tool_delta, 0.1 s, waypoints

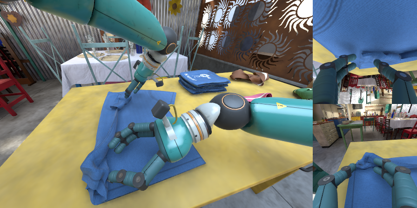R -76 206 107, -92 33 -22, -24 0 97, 40, tips 0 -29 145, 12 28 146, -12 28 146. L -109 213 395, -57 80 15, -29 -2 -96, 40, tips 0 29 145, 12 -28 147, -12 -28 146. Base. Head 0 35. Camera 1056, 0 57 82, 100 0 0

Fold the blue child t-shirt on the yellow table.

R514501497501477499501t500500500i500500500m500500500 L489503491499512489501t500501500i500500500m500500500 B500500500 E499499
